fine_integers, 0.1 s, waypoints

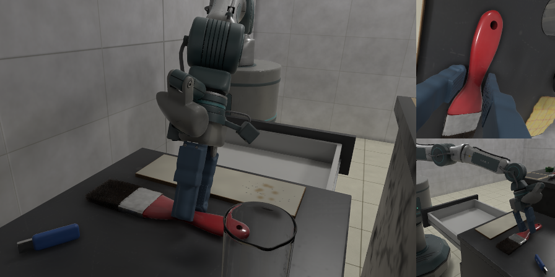R 814 405 24, 40 9 -91, 89 20 41, 31. Camera 1120 662 293, -76 -54 -36, -59 81 3
81359,40478,2400,17762,22202,4746,3146

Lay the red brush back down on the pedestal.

81527,40457,4291,17816,22152,4868,4019
